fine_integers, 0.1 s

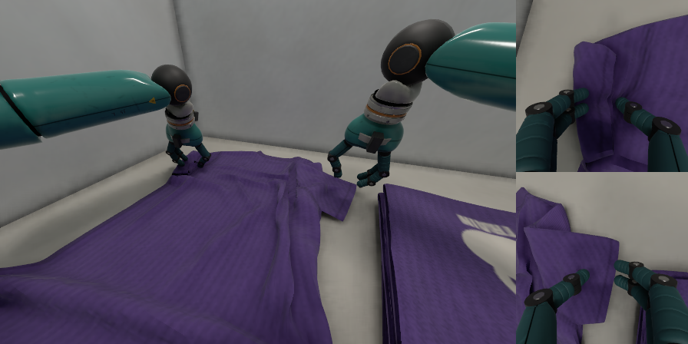R 569 -137 54, 27 2 -96, -21 -97 -8, 33, tips 0 -26 146, 12 24 147, -12 24 147. L 625 297 24, 36 21 -91, 6 -98 -21, 36, tips 0 27 146, 12 -26 147, -12 -26 147. Base. Head 10 30. Camera 197 15 260, 85 15 -50, 17 -99 0
56881,-13684,5394,-30411,3453,-4165,3263,0,-2564,14560,1152,2415,14669,-1151,2404,14682,62531,29654,2364,-28742,-228,-5434,3567,0,2711,14556,1152,-2565,14687,-1152,-2567,14681,0,0,0,1728,5252

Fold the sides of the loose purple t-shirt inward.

55527,-13013,5320,-30947,3890,-4046,3890,0,-2839,14559,1152,2732,14666,-1151,2702,14682,62536,29660,2312,-28740,-226,-5429,3578,0,2700,14584,1152,-2555,14693,-1151,-2625,14684,-20,4,0,1726,5236
